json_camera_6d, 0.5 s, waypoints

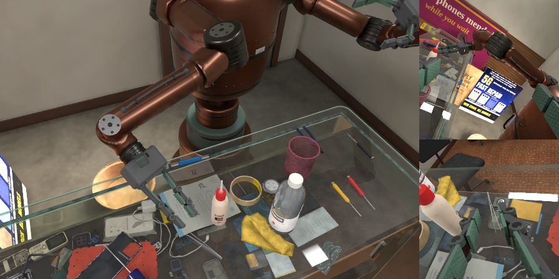R -64 185 842, 63 77 4, -65 56 -52, 30. L 426 -311 923, -93 29 -21, -35 -86 37, 138. Camera 814, 3 -69 -72
{"right": {"position": [-0.064, 0.185, 0.842], "rotation": [0.421, -0.306, -0.854, -0.649, 0.555, -0.520], "gripper": 0.030}, "left": {"position": [0.426, -0.311, 0.923], "rotation": [0.075, -0.423, -0.903, -0.347, -0.860, 0.374], "gripper": 0.138}}

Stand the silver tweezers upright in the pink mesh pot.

{"right": {"position": [-0.059, 0.203, 0.852], "rotation": [0.447, -0.340, -0.827, -0.608, 0.562, -0.560], "gripper": 0.030}, "left": {"position": [0.426, -0.311, 0.923], "rotation": [0.075, -0.423, -0.903, -0.346, -0.860, 0.375], "gripper": 0.138}}
